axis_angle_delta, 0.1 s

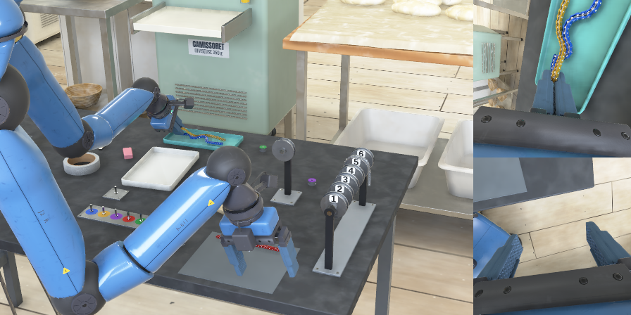R 501 -176 119, 29 3 -96, 77 -61 21, 94. L 505 704 31, 45 49 -75, -40 -64 -66, 7. Base. Camera 172 -1281 890, 22 88 -43, 97 -26 -3

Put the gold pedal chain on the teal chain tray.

right position: 0.0 0.0 0.0
left position: 0.0 0.0 -0.1; rotation: 0.42 0.71 0.57 0.3; gripper: 1.8
base: 0.0 0.0 0.0
